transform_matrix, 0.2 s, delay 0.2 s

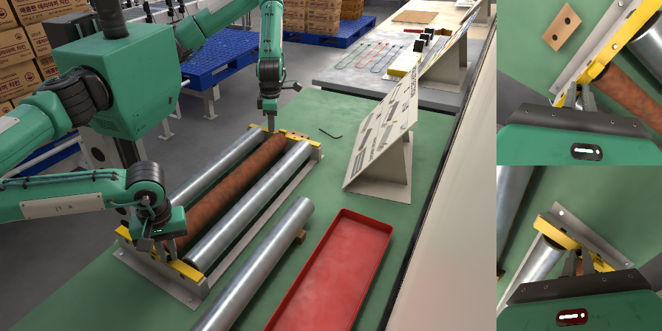R 464 -432 924, 0 0 -100, -79 -61 0, 12. L 482 173 925, 1 0 -100, 30 -95 0, 12. Base. Camera 856 -779 1517, -36 72 -59, 91 41 -6
right matrix: 0.608 -0.794 -0.002 0.464 -0.794 -0.608 0.005 -0.432 -0.005 -0.001 -1.000 0.924; gripper: 0.012
left matrix: 0.954 0.299 0.008 0.482 0.299 -0.954 0.002 0.173 0.008 0.001 -1.000 0.925; gripper: 0.012
base: 0.000 0.000 0.000

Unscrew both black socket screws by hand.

right matrix: 0.999 0.049 0.004 0.465 0.049 -0.999 -0.002 -0.434 0.004 0.002 -1.000 0.925; gripper: 0.000
left matrix: 0.299 0.954 0.006 0.481 0.954 -0.299 0.002 0.174 0.004 0.005 -1.000 0.926; gripper: 0.000
